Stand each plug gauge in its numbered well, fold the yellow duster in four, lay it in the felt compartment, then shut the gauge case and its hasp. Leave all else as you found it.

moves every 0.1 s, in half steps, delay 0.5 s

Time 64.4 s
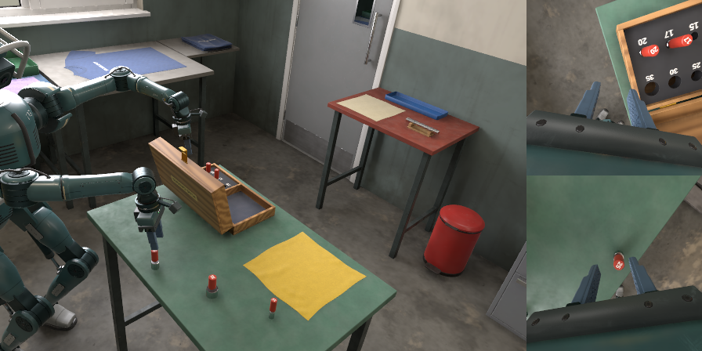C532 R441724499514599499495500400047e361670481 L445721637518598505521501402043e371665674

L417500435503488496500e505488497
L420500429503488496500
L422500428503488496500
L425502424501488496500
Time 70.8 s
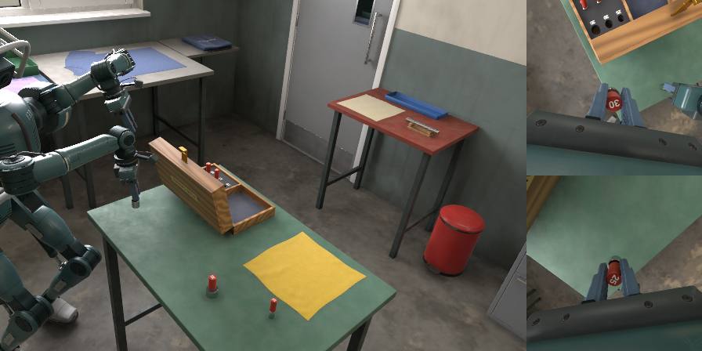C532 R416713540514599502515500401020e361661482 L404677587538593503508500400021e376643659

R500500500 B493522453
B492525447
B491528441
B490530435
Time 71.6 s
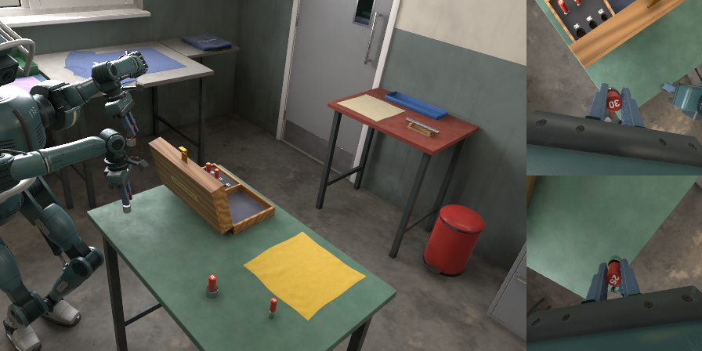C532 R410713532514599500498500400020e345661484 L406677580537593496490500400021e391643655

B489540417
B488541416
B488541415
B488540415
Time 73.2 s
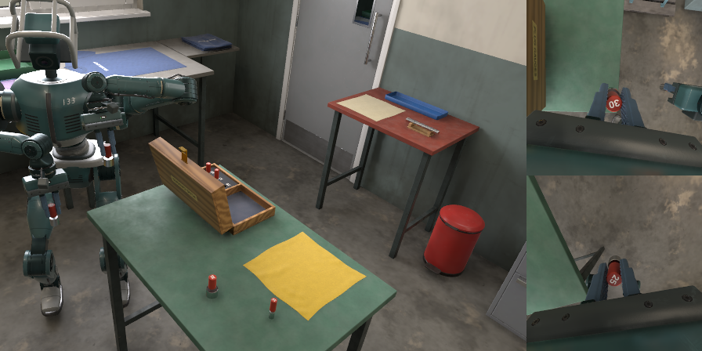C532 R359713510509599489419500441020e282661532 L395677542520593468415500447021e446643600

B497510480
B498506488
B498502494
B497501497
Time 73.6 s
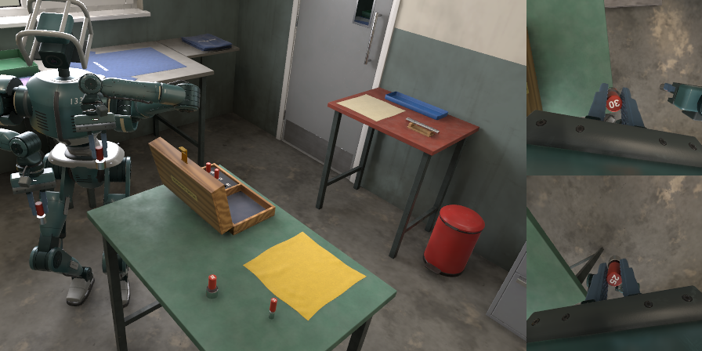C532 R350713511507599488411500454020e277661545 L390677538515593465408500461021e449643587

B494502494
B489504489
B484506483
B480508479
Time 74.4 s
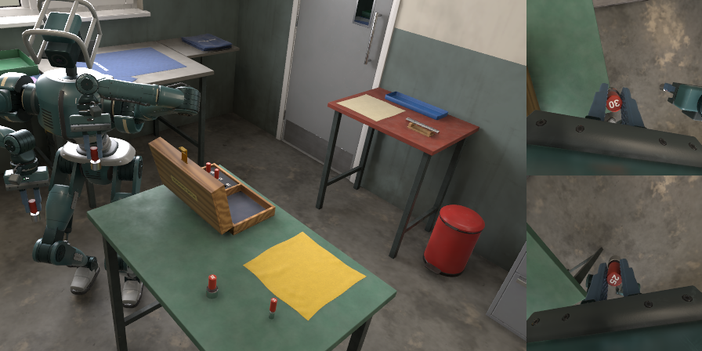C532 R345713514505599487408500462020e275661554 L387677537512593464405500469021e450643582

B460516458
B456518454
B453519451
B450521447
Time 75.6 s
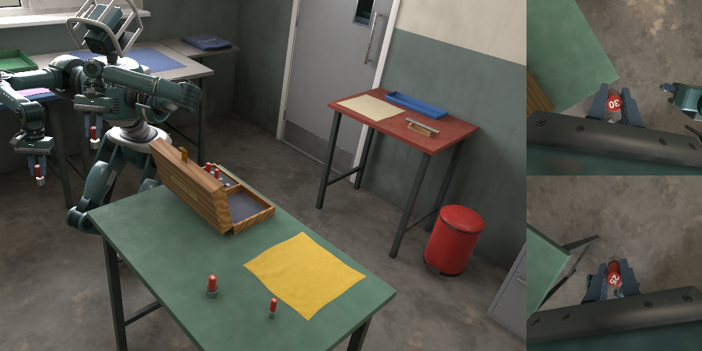C532 R327713565501599486400500497020e276661627 L375677572498593462400500504021e450643591

B432530426
B431531426
B430531425
B429531425
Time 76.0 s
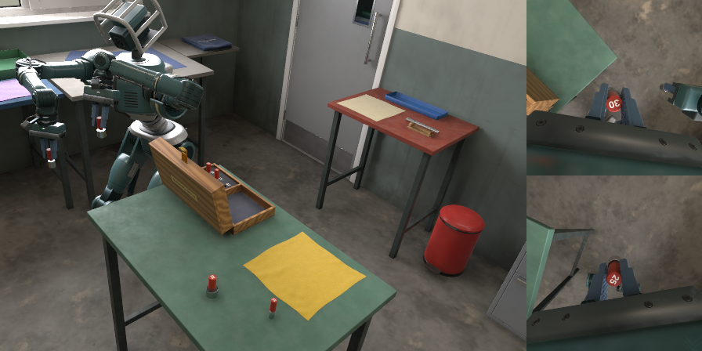C532 R325713590499599486401500514020e288661665 L374677589492593463402500521021e451643596

B429531425
B430531425
B430530425
B431530426
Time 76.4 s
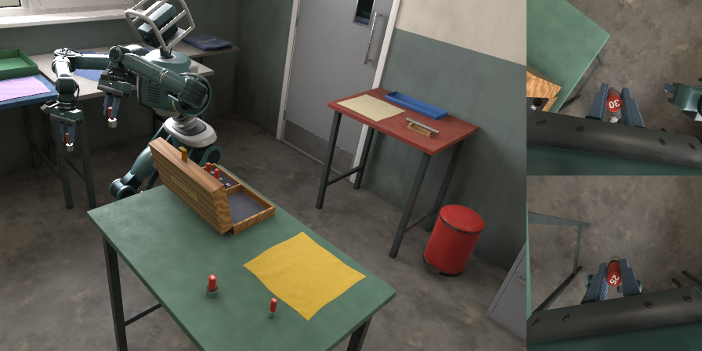C532 R329713623496599487406500535020e309661704 L376677611484593466409500541021e453643601

B432530427
B433529428
B434528430
B436527432
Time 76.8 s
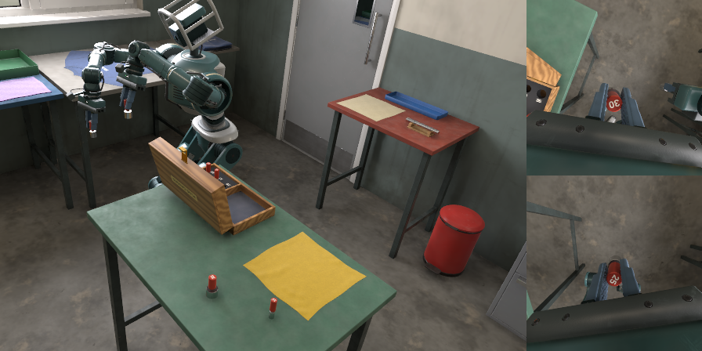C532 R341713654493599488416500554020e339661738 L384677632477593470420500560021e457643606

B438527434
B440526437
B442524439
B445523442
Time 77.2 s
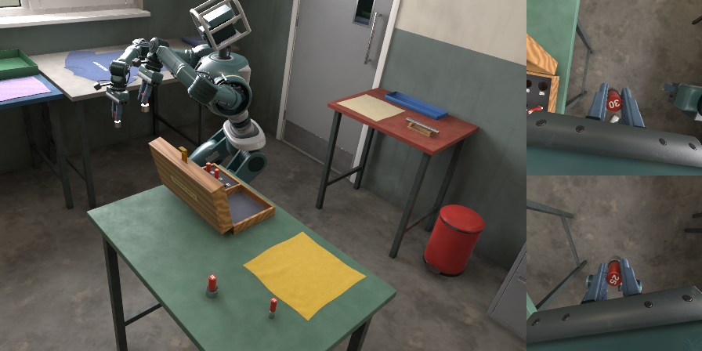C532 R359713682490599490430500571020e375661764 L396677651471593476435500576021e461643609

B449522445
B452520448
B455518452
B458517456
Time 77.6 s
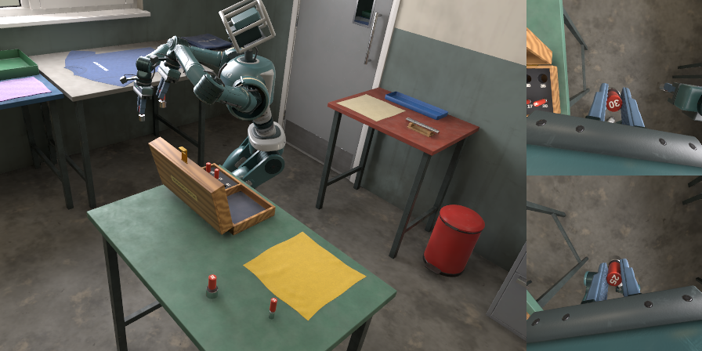C532 R383713705488599492448500585020e411661780 L412677667467593483454500589021e466643612

B461515460
B465514463
B469512468
B473510472
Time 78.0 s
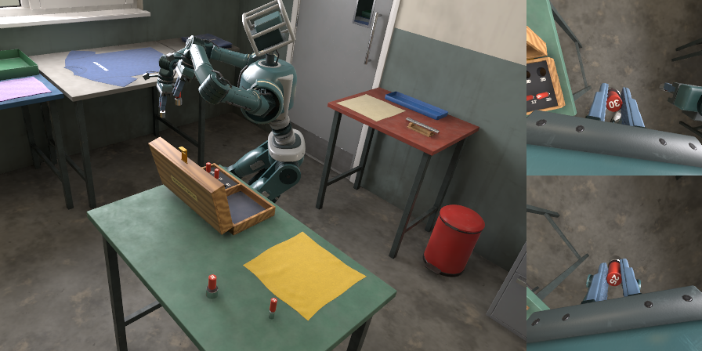C532 R403713719487599494462500593020e444661788 L426677676464593489469500595021e470643613

B478508476
B482507481
B486505486
B490504490
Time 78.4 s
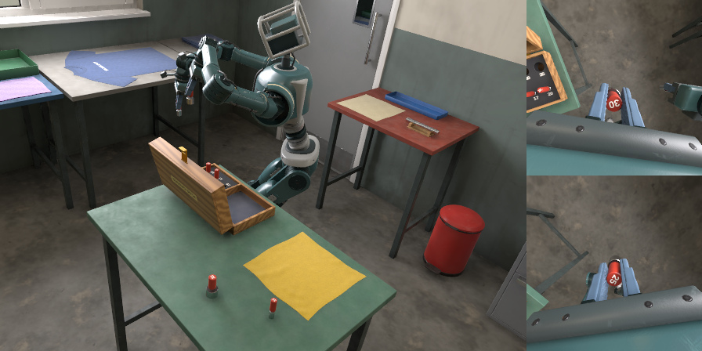C532 R420713727487599496474500597020e469661791 L437677682463593493481500598021e473643614

hold
B498502500
B498504505
B497508511
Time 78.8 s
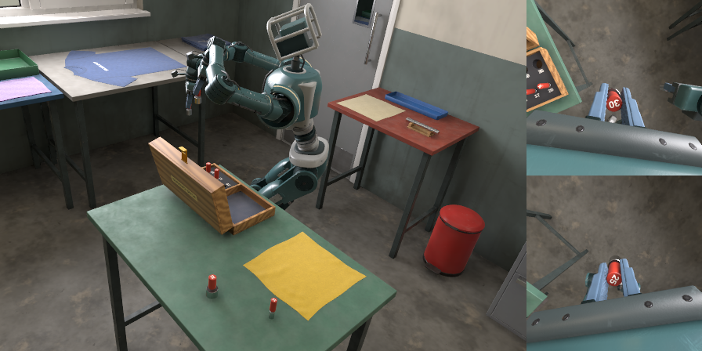C532 R430713731486599497481500598020e484661791 L444677685463593496488500599021e475643614

B495513517
B492518523
B490523529
B489526534
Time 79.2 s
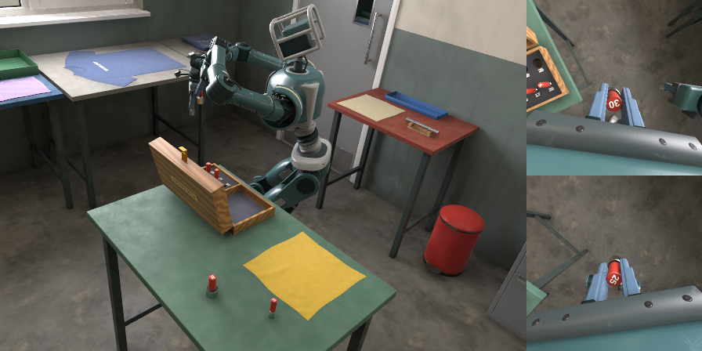C532 R433713731486599497483500599020e487661790 L446677685463593496490500600021e476643613

B488529538
B486532541
B485534544
B484536547
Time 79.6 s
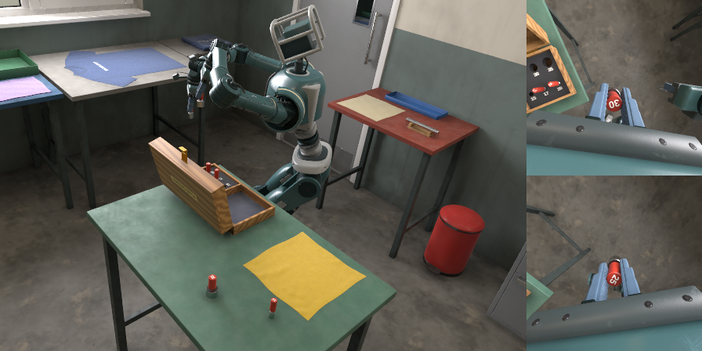C532 R433713723487599497479500598020e484661782 L447677677463593495486500599021e481643604

B484537549
B483538549
B483538549
L502498500 B484537549
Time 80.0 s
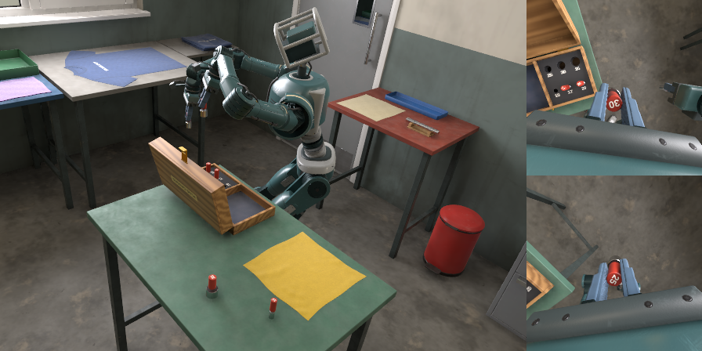C532 R434713693487599495468500595020e479661760 L455677650464593491475500597021e495643584

B484536547
B485534545
B486532542
B487530539
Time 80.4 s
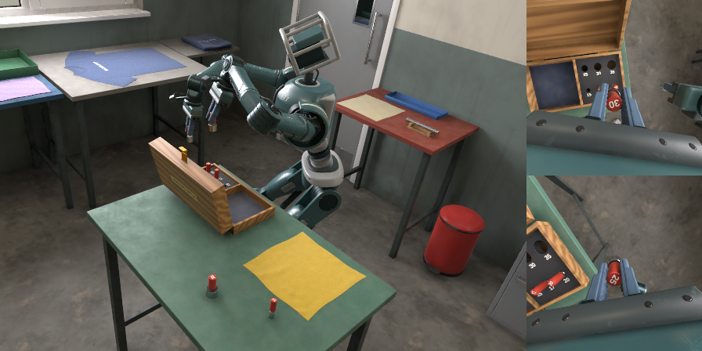C532 R441713659488599494455500589020e476661732 L467677618465593486461500592021e517643559

B489527535
B491523530
B492518524
B494514519
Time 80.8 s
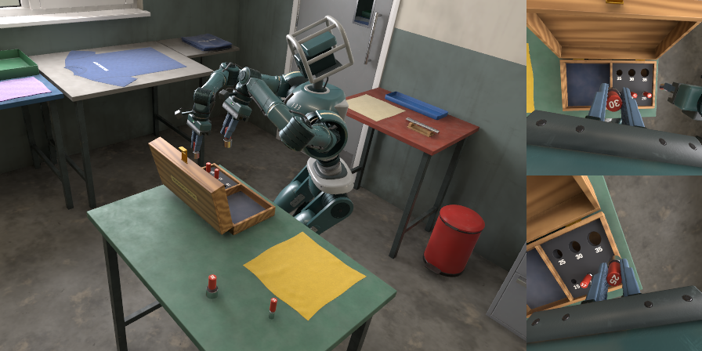C532 R453713627489599492443500582020e477661703 L484677590468593481449500586021e542643538

B496510513
B498506507
hold
hold
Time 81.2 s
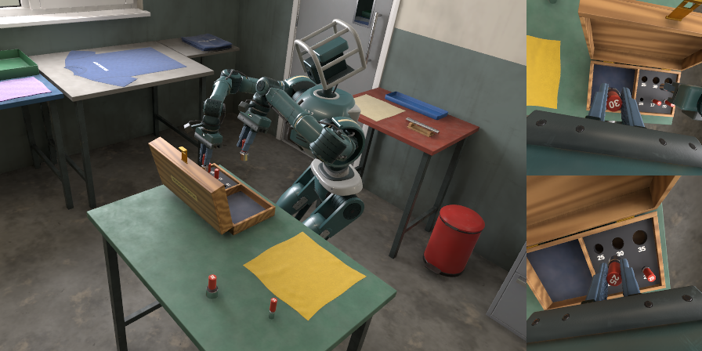C532 R464713603490599491434500575020e480661682 L500677570470593478440499580021e562643525

hold
hold
hold
R497502495500502500500
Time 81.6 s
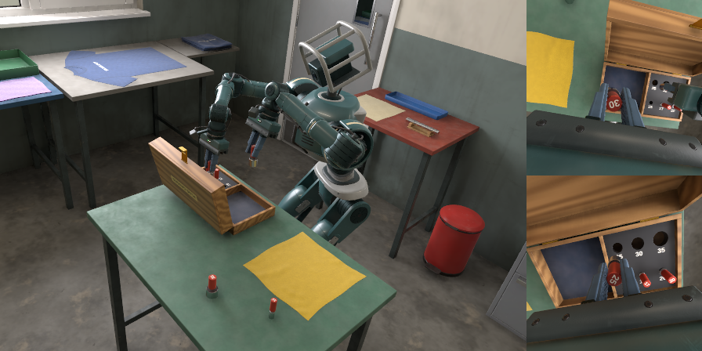C532 R469713595490599490431500573020e482661674 L506677563471593477437500577021e570643520

R492508490500504500500
R490526488
R492542490500502500500
R495548495
R498548498
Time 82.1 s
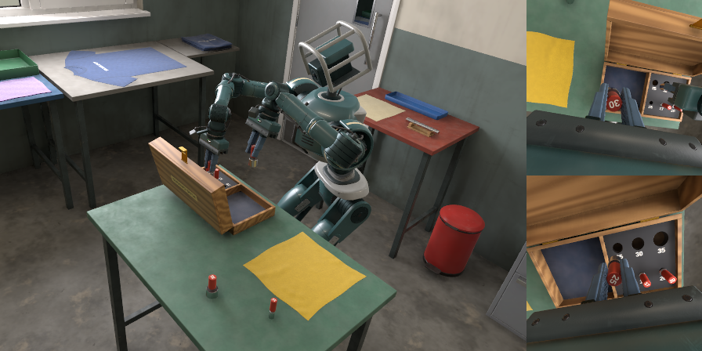C532 R469713595490599490431500573020e482661674 L506677563471593476437500577021e570643520

R500536500
R502524500
R502510500
hold
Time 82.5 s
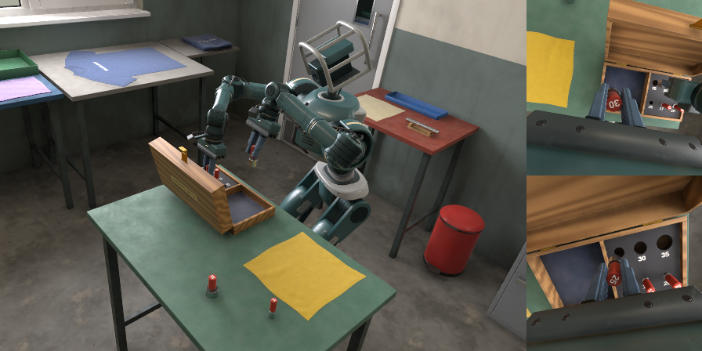C532 R467718593490599491433500574020e482664672 L506677563471593476437500577021e570643520

hold
hold
R496504509492500511500
R495510517484500517500
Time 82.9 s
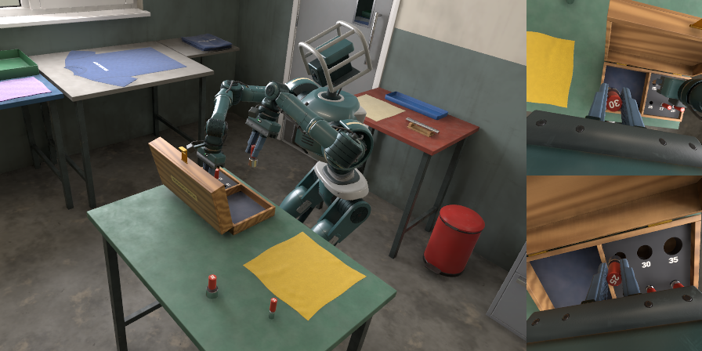C532 R467727592490599491433500574020e482668671 L506677563471593476437500577021e570643520

R497512516485500515500
R499512506492500509500
R500510500
R500508500
R504508501
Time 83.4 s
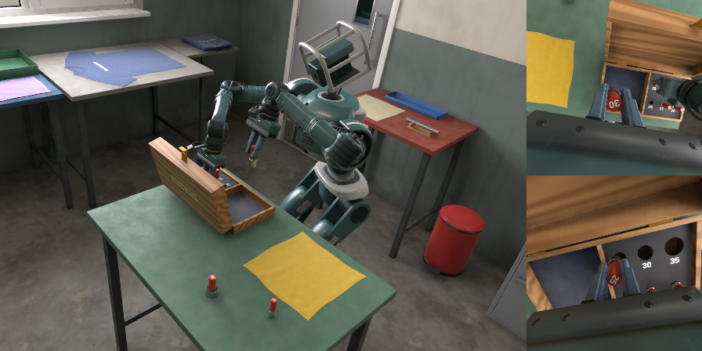C532 R467727592489599490433500574020e481668673 L506677563471593476437500577021e570643520

R504506503500500498500
R498506500508500491500
R493508495513500484500
R497506495511500488500
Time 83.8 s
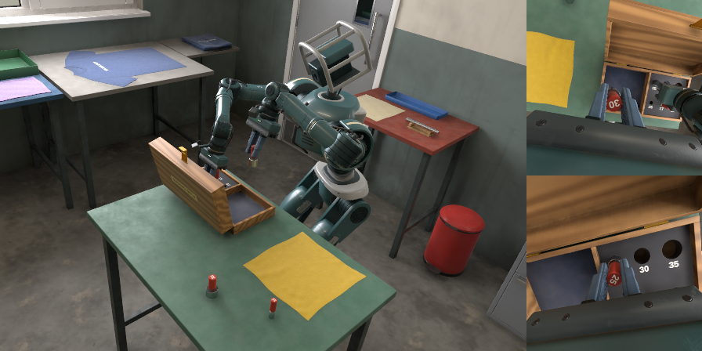C532 R466730595479596482433500574020e480669679 L506677563471593476437500577021e570643520

hold
R500498500
hold
hold
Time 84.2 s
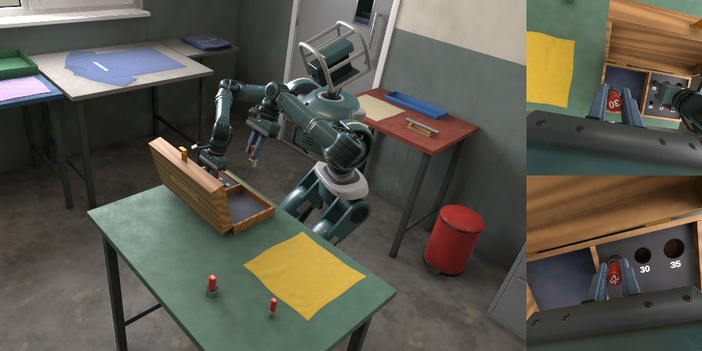C532 R467732595480596482433500574020e480669678 L506677563471593476437500577021e570643520

R500506500502500500500
R500514500502500498500
R498520498503500496500
R498520498503500496514
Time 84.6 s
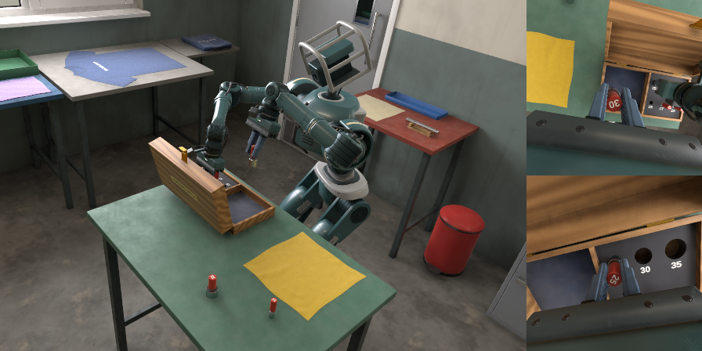C532 R466733594487599488433500574020e481670674 L506677563471593476437500577021e570643520

hold
R500504500
hold
R500500502
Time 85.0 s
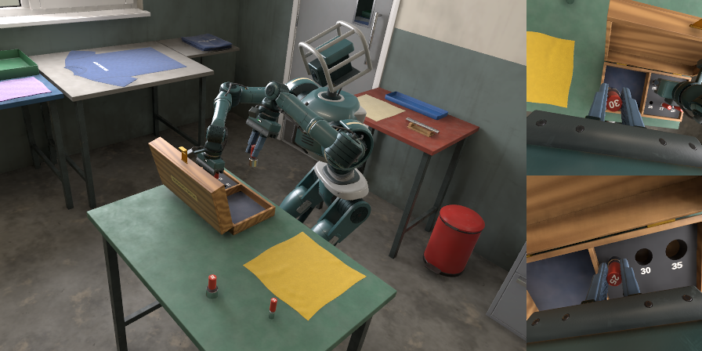C532 R466734594488599489433500574020e481671674 L506677563471593476437500577021e570643520

R500488502
R500474500
R500452500
R497436504 L500500502
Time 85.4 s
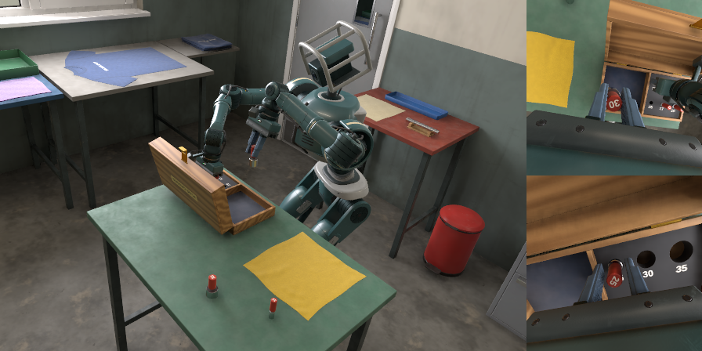C532 R466737594489599491433500574034e481673672 L506677563471593476437500577021e570643520

R495438517500502500500 L493504507
R489452537 L483510513
R482468562500504500500 L466522526
R476480583500506500500 L452534539500498500500
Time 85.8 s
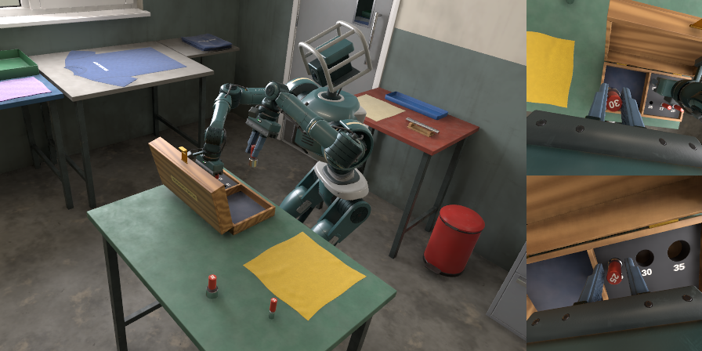C532 R466734594489599490433500574034e481672673 L506677563471593476437500577021e570643520

R471484596500506500500 L437542549
R470484600500506500500 L432548554500498500500
R470484600500506502500 L430550556500498500500
R470484600500506502500e508490593 L428550557e427506553
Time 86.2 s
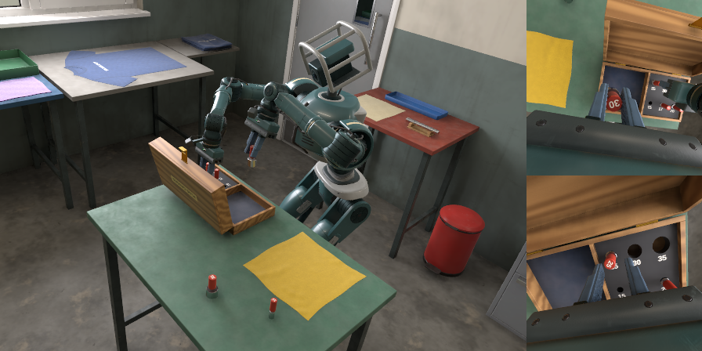C532 R465722598489599490434500575034e480665677 L504678565471593476437500577021e568643521

R470484600500506500500e515490591 L428550557500498502500e432508556
R472484601500506500500 L430550556500498502500
R472486603500504500500 L430550556500498500500
R471484598500504502500 L428548555500498500500
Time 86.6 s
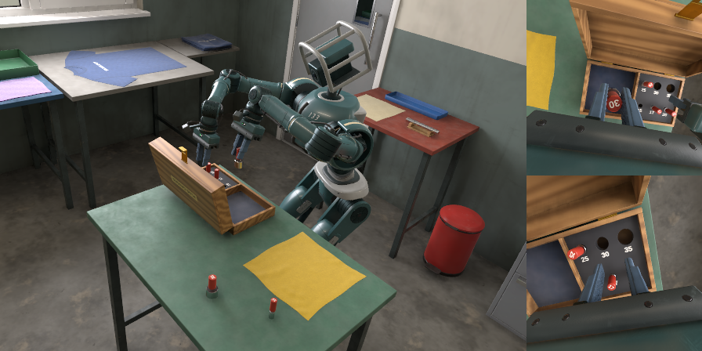C532 R459718617488599490437500577034e478663695 L492687574472593476435500576021e554643528

R472486590500506500500 L428550555
R476486579500506500500 L430550554502498502500
R485490558 L443556544
R491494537 L457562532
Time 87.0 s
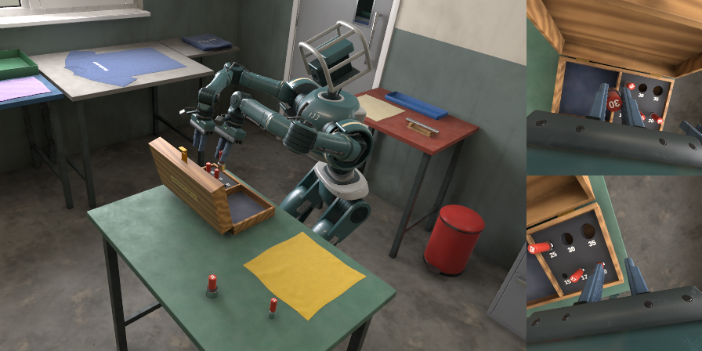C532 R454715636487599490440500580034e481662715 L479696585472593475434500575021e539645540

R495498515 L476566518500500500500
L490562508
L498548502
L500532500
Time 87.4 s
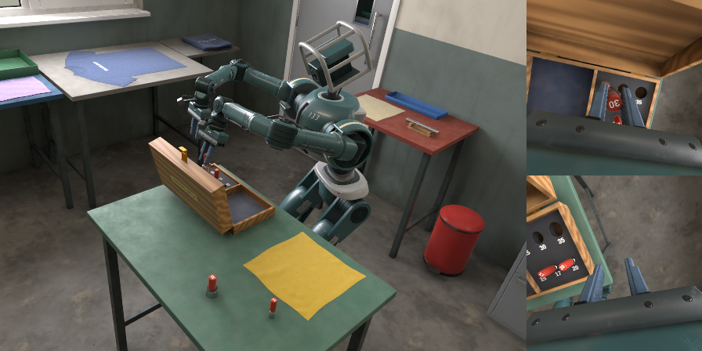C532 R448712658486599490443500582034e487663730 L462709598473593475433500574021e527652554

L500514500
hold
hold
hold
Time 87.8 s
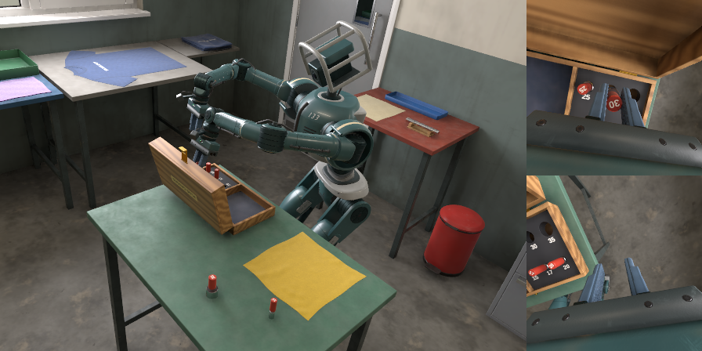C532 R446711663486598490443500582034e489664733 L456721602473593475433500574021e522660561

hold
L504508501489500512500
L508516502480500520500
L507516503484500517500
L504508503
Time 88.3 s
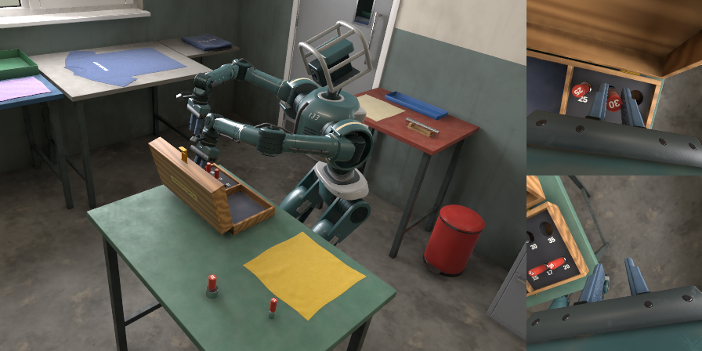C532 R446711662486599490443500583034e489664733 L456727603472593475433500574021e521662561

L504506503
L504506503502500498500
L498508500508500491500
L493510495513500484500
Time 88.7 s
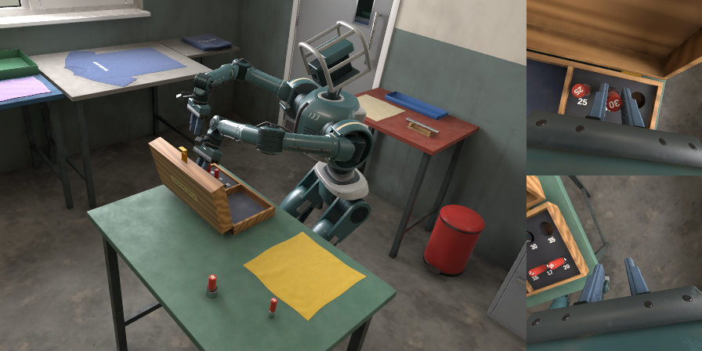C532 R446711662486599490443500582034e489664733 L457729603464587467433500574021e521661562

L495506495511500488500
hold
hold
hold
